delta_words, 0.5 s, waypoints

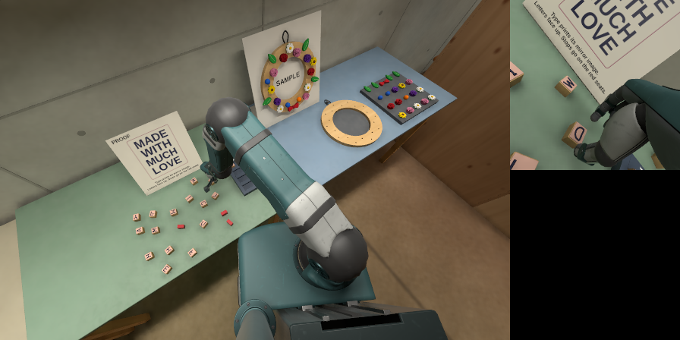R -205 897 459, 4 100 1, -70 2 71, 25, tips 15 19 124, 16 74 126, 7 44 74. Base. Camera 945, 0 87 49, 100 0 0

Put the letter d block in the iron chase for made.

R down 4 near 1 tipaway 2 ccw 2t500500501m500500500 B500500500
